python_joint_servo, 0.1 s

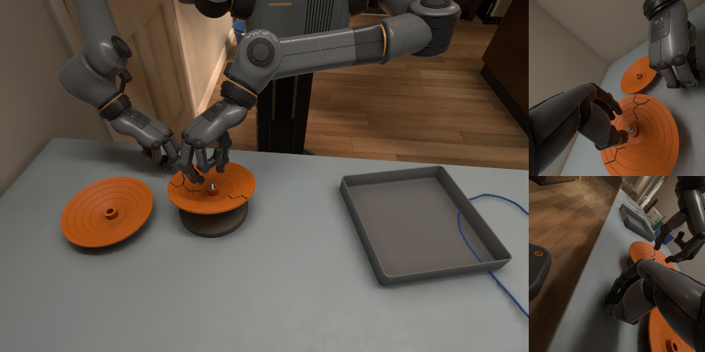R joints 47 113 -61 120 138 -46 -62, 440 -356 23, 0 0 -100, 44 90 0, 21, tips 16 28 123, 25 67 125, 6 63 123, -14 43 56. L joints 89 20 -78 90 55 -51 39, 563 -237 102, 22 -3 -97, -51 85 -14, 31, tips 17 -23 124, 26 -71 125, 6 -70 124, -13 -40 67. Torso joints 515. Base. Camera 976 -170 517, -68 6 -73, 9 100 0
right.servo_j([0.823, 1.974, -1.062, 2.100, 2.408, -0.804, -1.087])
right.gripper.move(0.021)
right.move_thumb(0.016, 0.028, 0.123)
right.move_index(0.025, 0.067, 0.125)
right.move_middle(0.006, 0.063, 0.123)
right.move_ring(-0.014, 0.043, 0.056)
left.servo_j([1.559, 0.354, -1.364, 1.567, 0.964, -0.897, 0.674])
left.gripper.move(0.031)
left.move_thumb(0.017, -0.023, 0.124)
left.move_index(0.026, -0.071, 0.125)
left.move_middle(0.006, -0.070, 0.124)
left.move_ring(-0.013, -0.040, 0.067)
torso.move(0.515)
base.move(0.000, 0.000, 0.000)

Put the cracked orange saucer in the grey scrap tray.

right.servo_j([0.822, 1.972, -1.063, 2.101, 2.406, -0.804, -1.086])
right.gripper.move(0.006)
right.move_thumb(0.019, 0.042, 0.120)
right.move_index(0.024, 0.058, 0.123)
right.move_middle(0.006, 0.059, 0.122)
right.move_ring(-0.013, 0.043, 0.057)
left.servo_j([1.559, 0.354, -1.363, 1.567, 0.964, -0.897, 0.675])
left.move_middle(0.006, -0.071, 0.125)
